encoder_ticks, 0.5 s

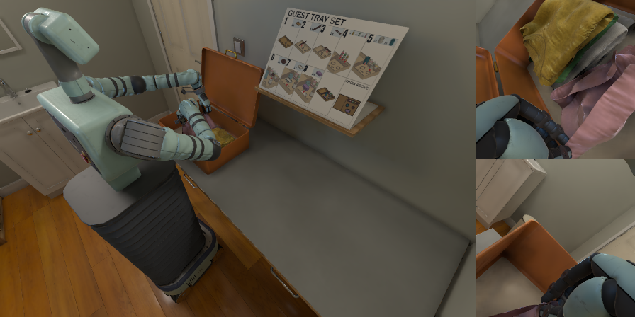R joints 47 9 -53 87 67 -65 7, 403 148 117, 4 16 -99, 23 96 17, 0, tips 13 35 103, 18 47 105, 3 47 104. L joints 62 31 -53 61 106 -87 -33, 554 127 117, 5 26 -96, 1 96 26, 0, tips 14 -36 102, 18 -47 105, 4 -47 105. Torso joints 327. Base. Camera -128 -755 836, 50 48 -72, 64 -77 -7
2580,2154,1441,3041,2807,1311,2126,0,13,35,103,18,47,105,3,47,104,2758,2399,1447,2740,3259,1055,1671,0,14,-36,102,18,-47,105,4,-47,105,327,0,0,2048

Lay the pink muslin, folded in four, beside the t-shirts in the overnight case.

2579,2127,1435,2999,2788,1340,2110,0,14,39,101,18,42,103,4,46,104,2751,2401,1442,2726,3244,1059,1654,0,14,-49,97,17,-35,100,4,-41,102,327,0,0,2048
